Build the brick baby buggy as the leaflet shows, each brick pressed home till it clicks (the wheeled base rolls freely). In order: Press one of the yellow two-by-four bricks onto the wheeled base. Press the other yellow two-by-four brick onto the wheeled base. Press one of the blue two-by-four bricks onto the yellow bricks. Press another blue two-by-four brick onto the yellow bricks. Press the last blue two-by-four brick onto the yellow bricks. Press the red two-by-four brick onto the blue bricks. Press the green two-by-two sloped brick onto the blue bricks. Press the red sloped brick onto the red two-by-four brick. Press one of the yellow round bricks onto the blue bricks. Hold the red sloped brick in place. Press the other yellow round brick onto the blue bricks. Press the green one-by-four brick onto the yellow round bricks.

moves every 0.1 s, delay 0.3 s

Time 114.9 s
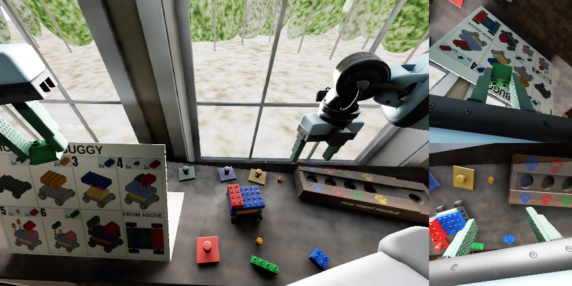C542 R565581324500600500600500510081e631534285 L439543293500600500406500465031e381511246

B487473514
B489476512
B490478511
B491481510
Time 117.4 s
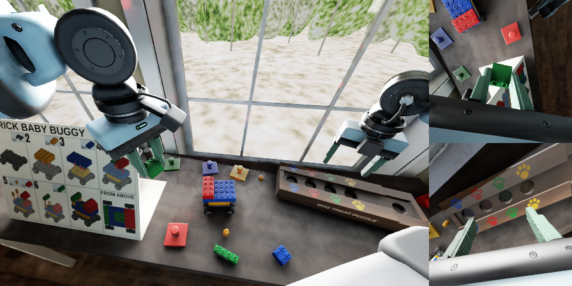C542 R593588323500600500584500446081e645544265 L473568304501600499443500418031e405512266

R533509498500529499500 L544535516501474499500
R533509498500529500500 L541535515501478499500
R533509498500529500500 L529530511501487500500
R533509498500530499500 L517522506500495500500
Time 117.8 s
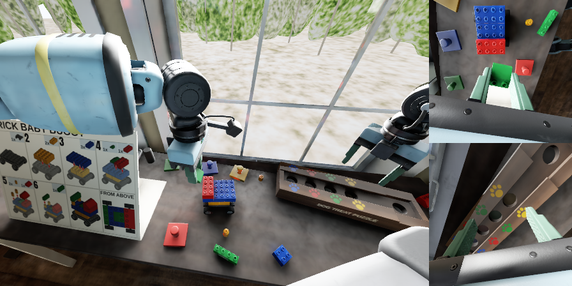C542 R608592323500600500553500415081e648547257 L493583311501600499483499401031e425516276

R533509498500530499500 L507511503
R533509498500529499500e501507488 L501504501
R533509498500529499500 L500500500501500500500
R533509498500529500500
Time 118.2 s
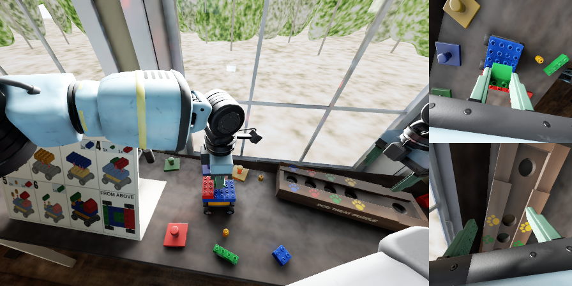C542 R622596322500600500511500401081e649550250 L506596316501600500504500400031e438524282

R533509498500529500500
R533509498500529499500
R533509498500529499500e500503496
R532509498500529499500e500504498
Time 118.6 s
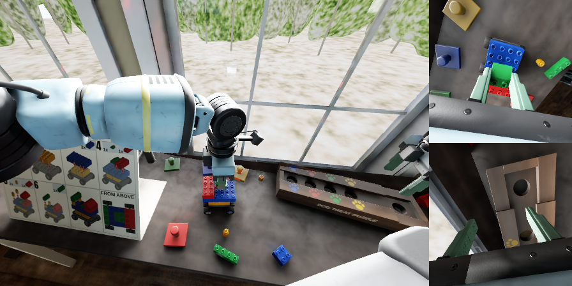C542 R637600322500600500467500406081e650552245 L507597316501600501505500400031e439525282

R533509498500529499500e500501500
R534509498500529499500e500499502
R538510498500528499500e499500502
R540511498500524499500
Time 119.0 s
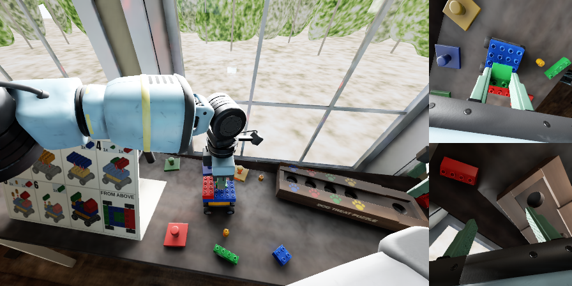C542 R651604321500600500429500429081e650552244 L507597316501600500505500400031e439525282

R536509498500515499500
R527507498500506500500
R514504499
R505501499
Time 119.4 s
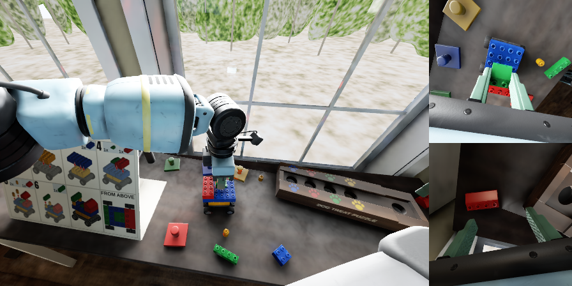C542 R668609321500600500407500464081e650552246 L507598316501600500505500400031e439525282

R501500500500500499500
hold
hold
L498501500499501500500
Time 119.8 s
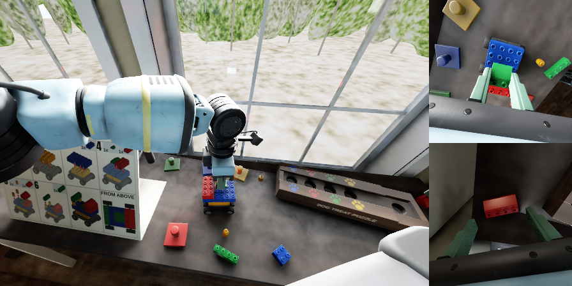C542 R675611321499600500405499469081e649552248 L507598316501600500504500400031e439525282

L496503499499502501500
L496506499
L498508499500501500500
L499508500e500501500
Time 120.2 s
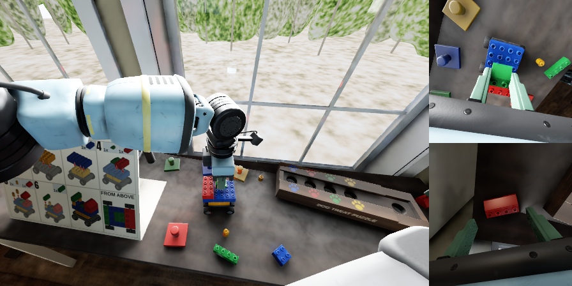C542 R675611321500600500405500469081e649552248 L507598316501600500504500400031e439525282

L499508500
L500506500
L500505500
L500506500
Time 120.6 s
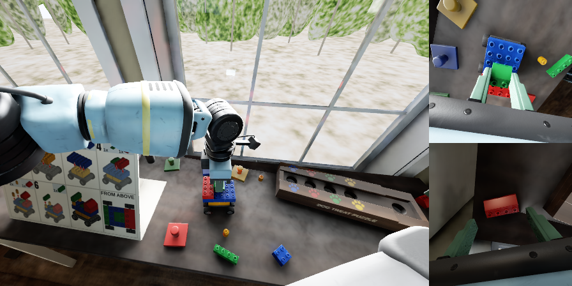C542 R675611320500600500405500469081e650551248 L506601316501600499502499400031e438526282

L500508500
L500510500
L499514500
L499515500
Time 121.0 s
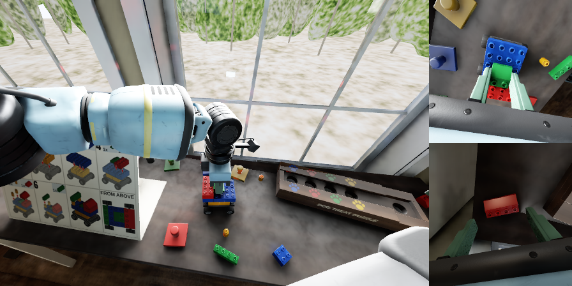C542 R675610320500600500405500469081e650551247 L506603316501600500502500400031e439527282

hold
hold
hold
L498507500
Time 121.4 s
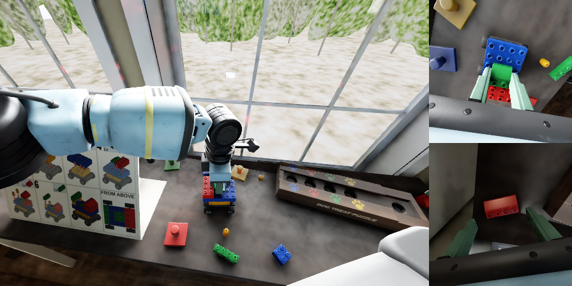C542 R675610321500600500405500469081e649552248 L506603317501600500502500400031e439528283

L498500500
L499497499
L500495499
L500496499
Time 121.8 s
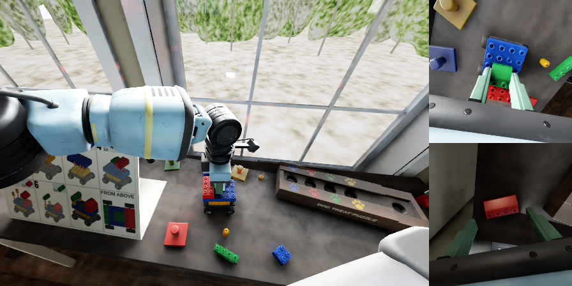C542 R675610320500600500405500469081e649552248 L506603316501600500502500400031e438528283

L500498500
hold
hold
hold
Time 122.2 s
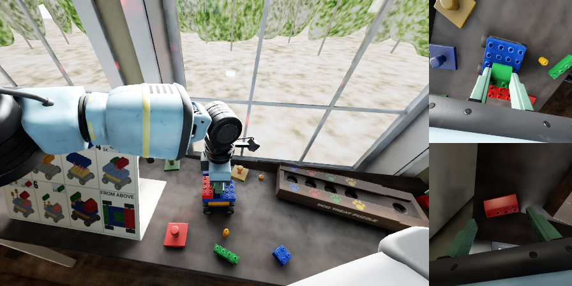C542 R675610320500600500405500469081e649551248 L505602316501600500502500400031e438527282

L500501500501501500500
L500503500
L500504501
L500506500
L500508500e504501501
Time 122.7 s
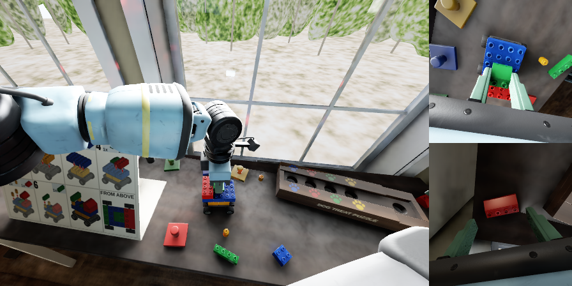C542 R675610320500600500405500469081e649551247 L505602316501600500502500400031e438527282

L500510500
L500513500
L500511500
L499511500
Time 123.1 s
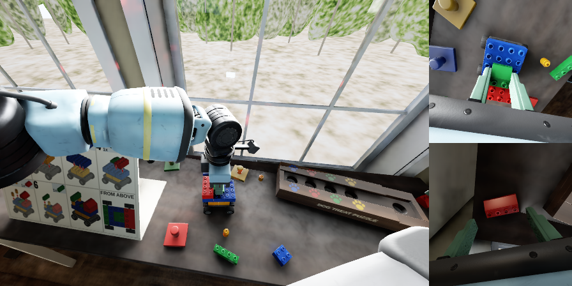C542 R675610320500600500405500469081e650551248 L506603316501600500501500400031e438527282

hold
hold
hold
R499506499501500500500 L499506500
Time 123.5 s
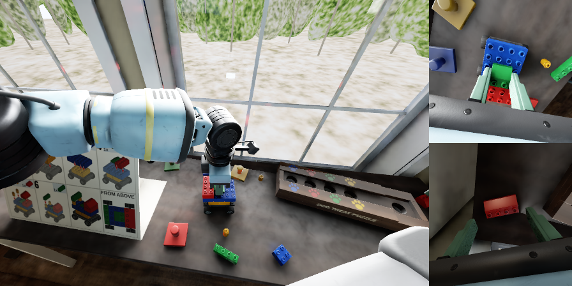C542 R675610321500600500405500469081e649552248 L506604316501600501501501400031e439528283

R498513497 L499501500499500501513
R499520496501501500500 L499500500
R500522497
R500518498
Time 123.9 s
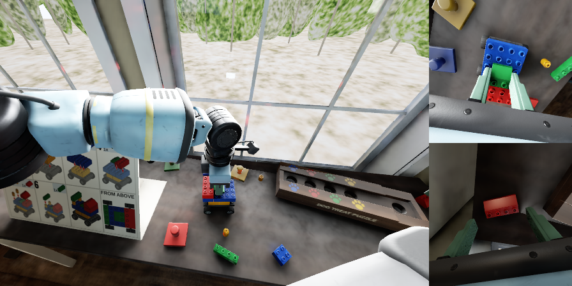C542 R675611320500600500405500469081e650552247 L506604316501600501501501400031e438528283

R500511499500500500460
R500506500500500500460
R500503500500500500460
R500502500500500500490
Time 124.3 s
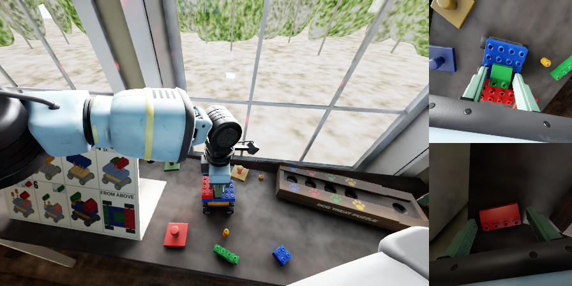C542 R675620319500600501405500470081e650552246 L505604316500600500501500400044e439528282

R500502500500500500490 L501500500
R500502500500501500490
hold
hold
hold
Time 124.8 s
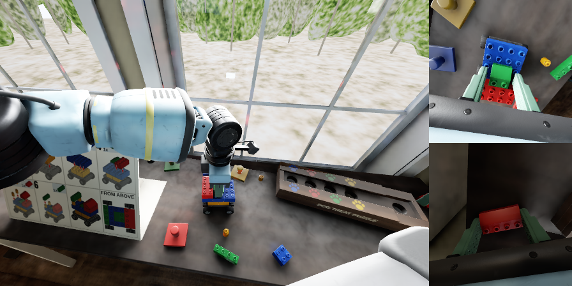C542 R675621319500600501405500470062e650552246 L505604316500600500501500400044e439528283

R500490500 L500491500
R498476500500499500500 L498481498
R487461500500493500500e501503492 L488478486
R475453500500486500500e501504490 L476481473
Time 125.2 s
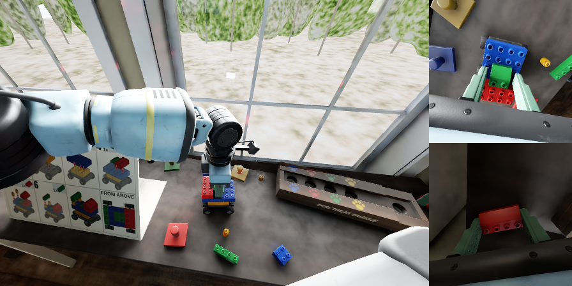C542 R675621319500600501405500470062e650552246 L506604316500600500501500400044e439528282

R465461500500479501500e501502491 L468487463e460478486
R459477500499473501500e500501494 L464494459e459482484
R459488501499470501500e500501496 L464499458e461486483
R460494501500469501500e500501498 L464501457
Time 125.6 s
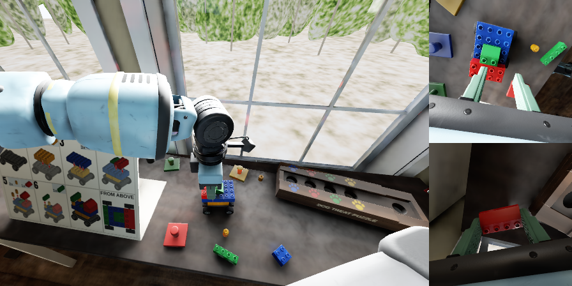C542 R667604319500600502410501457062e650553243 L499595308500600500501500400044e431521280

R461497500500470501500 L465503459
R461497500500470501500 L468505463
R461498500500470500500 L477509473
R461498501500470500500 L487510484
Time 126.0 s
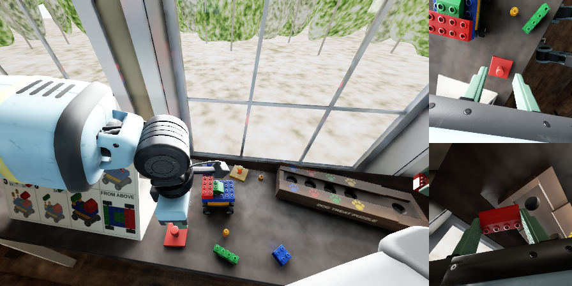C542 R650599318500600501438501422062e650554241 L483595290501600500501500400044e414515272

R461498501499470501500e499499510 L494507493
R461498501499470501500e499500511
R461498500500470501500
R461498500500470501500
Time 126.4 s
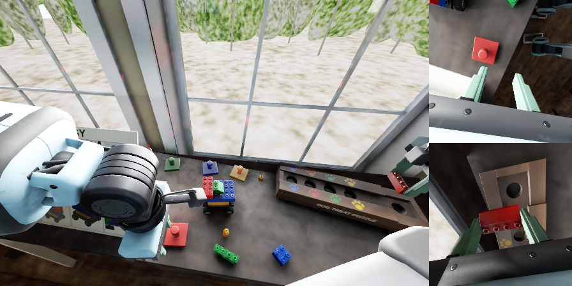C542 R633598318500600501478501402062e650552242 L475598279500600500501500400044e404515267

R462497500500470500500
R462497501500470500500
R461498501500470501500
R461498501500470501500
